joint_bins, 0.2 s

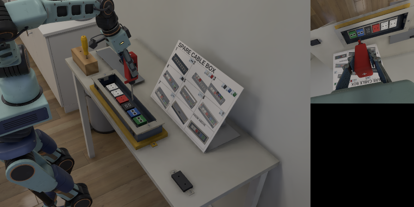R joints 103 46 105 127 -55 57 26, 421 -138 281, 33 0 -94, -3 100 -1, 41. Torso joints 385. Base. Camera -25 -1100 974, 39 67 -64, 87 -50 0

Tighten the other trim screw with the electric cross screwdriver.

133 138 117 114 125 135 108 60 128 128 128 128
